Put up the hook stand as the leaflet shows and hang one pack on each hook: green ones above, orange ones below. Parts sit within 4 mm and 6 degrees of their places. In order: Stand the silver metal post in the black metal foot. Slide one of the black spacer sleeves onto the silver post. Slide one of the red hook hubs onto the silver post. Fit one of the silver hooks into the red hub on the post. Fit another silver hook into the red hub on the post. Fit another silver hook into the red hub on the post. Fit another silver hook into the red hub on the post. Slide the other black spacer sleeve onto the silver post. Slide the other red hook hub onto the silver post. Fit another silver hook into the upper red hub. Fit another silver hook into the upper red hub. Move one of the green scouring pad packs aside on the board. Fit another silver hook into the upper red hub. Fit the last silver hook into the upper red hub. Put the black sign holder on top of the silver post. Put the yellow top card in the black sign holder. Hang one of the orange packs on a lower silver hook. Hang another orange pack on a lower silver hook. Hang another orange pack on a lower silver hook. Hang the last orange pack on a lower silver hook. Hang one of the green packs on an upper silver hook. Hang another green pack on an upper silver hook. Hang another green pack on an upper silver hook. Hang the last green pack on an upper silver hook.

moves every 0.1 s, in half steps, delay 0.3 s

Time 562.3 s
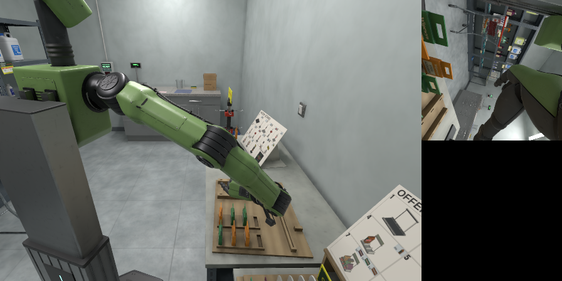C525 R529624424502536593401490506072t515488623i515606624m506543575r490540566e504555371

B470500492
B477500495
B484500496
B491500498
hold
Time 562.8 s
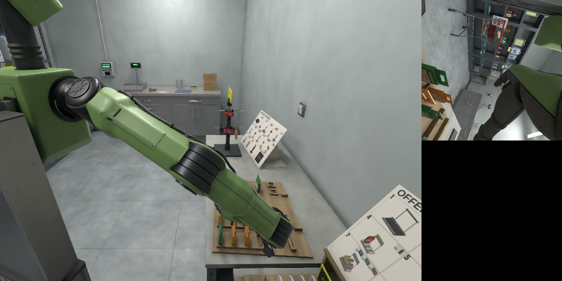C525 R522624399505536593401491509072t515488623i515606624m506543575r490540566e496555347

hold
hold
hold
hold
R498500499
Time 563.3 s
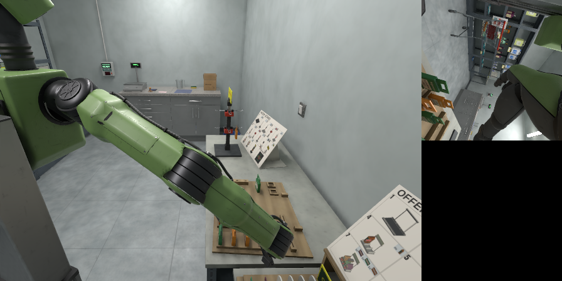C525 R521624394505537593401490509072t515488623i515606624m506543575r490540566e495555342

hold
hold
hold
hold
hold
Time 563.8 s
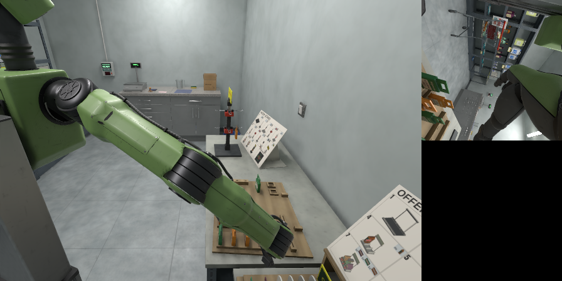C525 R521624394506537593401491510072t515488623i515606624m506543575r490540566e495555342

hold
hold
hold
hold
hold
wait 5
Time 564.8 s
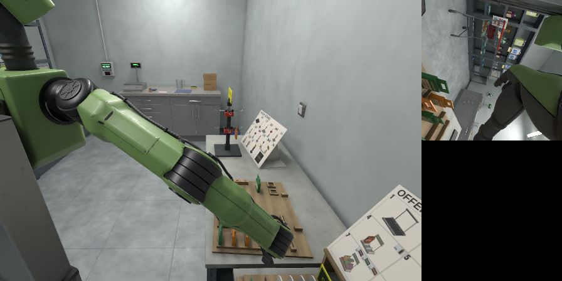C525 R521624394506537593401491510072t515488623i515606624m506543575r490540566e495555342

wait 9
R499502523496498499500t500507502i500487502
R497502547493498496500t500512502i500482502
R495502569491496495500
R490504583487496494500t500511500i500489500
R482502590485496493500t500509499i500489500
R476502582487496494500t500509499i500489500
R476500563488498495500t500510500i500489500
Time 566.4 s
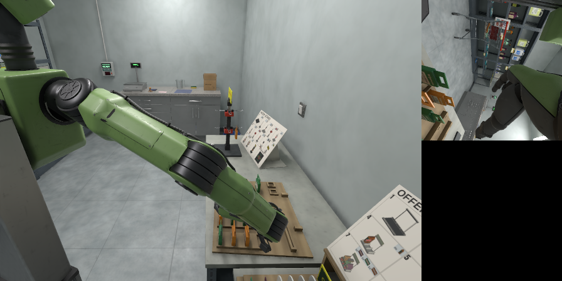C525 R520625406505542591401494508052t516499625i515588626m506543575r490540566e497552344

R482500543491498495500t500512500i500488500
R490500521t500511500i500488500
Rt500510500i500494500
Rt500510500i500496500
Rt500503500i500498499
